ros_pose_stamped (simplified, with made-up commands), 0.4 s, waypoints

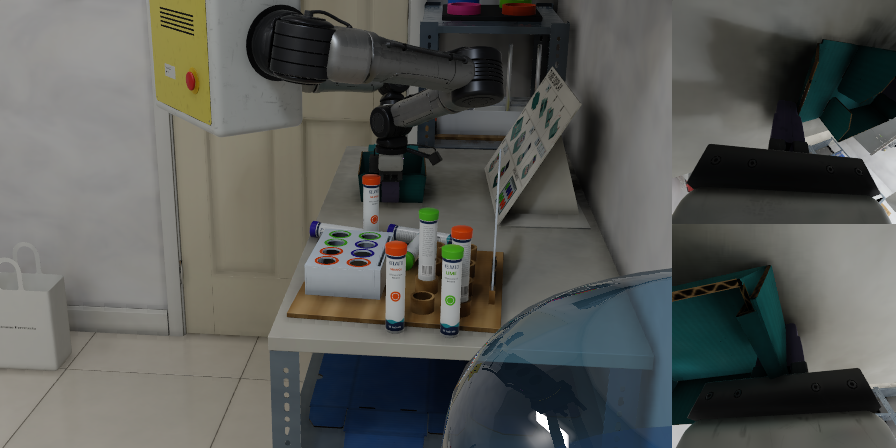R 418 41 875, -1 -1 -100, -58 -81 1, 9. L 604 301 903, -26 -36 -90, -52 -73 44, 0. Base. Camera -742 -1607 1528, 49 80 -34, 85 -53 0
right_pose: {position: {x: 0.4175, y: 0.0407, z: 0.8751}, orientation: {x: 0.952, y: -0.306, z: -0.002, w: 0.007}}
right_gripper: {position: 0.0093}
left_pose: {position: {x: 0.6041, y: 0.3010, z: 0.9026}, orientation: {x: 0.927, y: -0.298, z: -0.071, w: 0.216}}
left_gripper: {position: 0.0000}
base: {forward: 0.0000, left: 0.0000, turn_left: 0.000}

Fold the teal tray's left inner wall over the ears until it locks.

right_pose: {position: {x: 0.4165, y: 0.0399, z: 0.8645}, orientation: {x: 0.952, y: -0.307, z: -0.003, w: 0.013}}
right_gripper: {position: 0.0083}
left_pose: {position: {x: 0.5847, y: 0.2750, z: 0.9282}, orientation: {x: 0.921, y: -0.295, z: -0.080, w: 0.242}}
left_gripper: {position: 0.0190}
